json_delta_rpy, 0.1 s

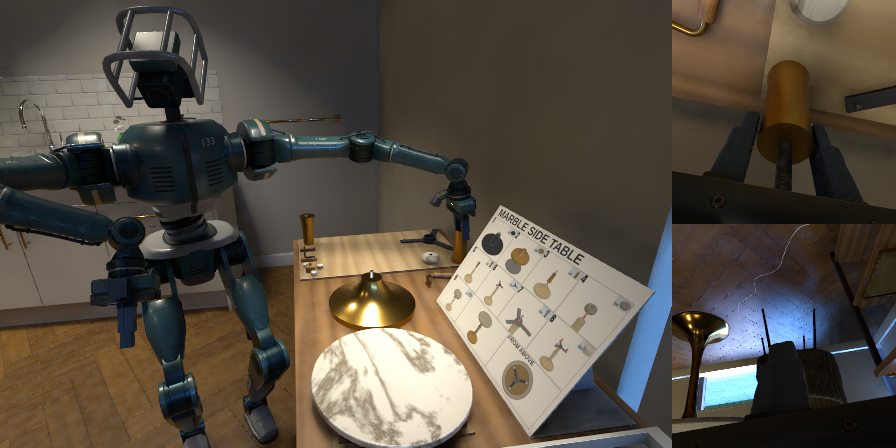R 443 -205 123, 55 -18 -82, 32 95 0, 0. L 399 740 105, 7 15 -99, -91 42 0, 42. Base. Camera 1147 -142 559, -82 46 -35, 50 86 -4

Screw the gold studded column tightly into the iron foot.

{"left": {"position": {"x": -0.4, "y": 0.2, "z": 0.1}, "grip": 0.27}}
